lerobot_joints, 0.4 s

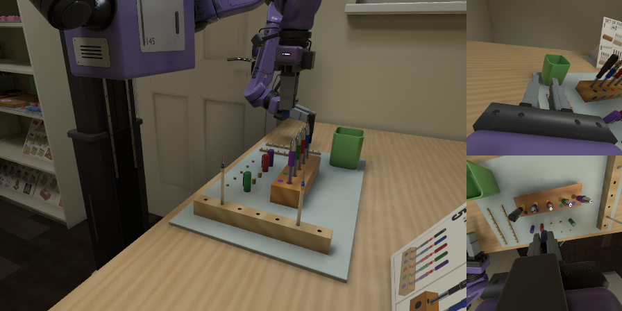R joints 137 -1 34 96 -13 -60 65, 482 -37 195, -1 -1 -100, -4 -100 1, 15. L joints 113 23 4 125 -64 99 131, 498 208 109, 93 -31 -20, -32 -95 0, 24. Torso joints 764. Base. Camera 630 -701 333, -36 86 -37, 92 39 2
{"right_j1.pos": 137.5, "right_j2.pos": -0.9, "right_j3.pos": 34.3, "right_j4.pos": 95.7, "right_j5.pos": -12.6, "right_j6.pos": -59.7, "right_j7.pos": 64.5, "right_grip.pos": 16, "left_j1.pos": 113.0, "left_j2.pos": 22.9, "left_j3.pos": 4.1, "left_j4.pos": 125.3, "left_j5.pos": -63.6, "left_j6.pos": 98.6, "left_j7.pos": 131.3, "left_grip.pos": 25, "t1.pos": 763.7, "forward.pos": 0.0, "left.pos": 0.0, "turn_left.pos": 0.0}

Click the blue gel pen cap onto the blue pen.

{"right_j1.pos": 130.6, "right_j2.pos": -3.8, "right_j3.pos": 33.9, "right_j4.pos": 81.9, "right_j5.pos": -9.6, "right_j6.pos": -66.1, "right_j7.pos": 62.6, "right_grip.pos": 0, "left_j1.pos": 113.0, "left_j2.pos": 23.0, "left_j3.pos": 4.0, "left_j4.pos": 125.4, "left_j5.pos": -63.8, "left_j6.pos": 98.7, "left_j7.pos": 131.2, "left_grip.pos": 25, "t1.pos": 763.8, "forward.pos": 0.0, "left.pos": 0.0, "turn_left.pos": 0.0}
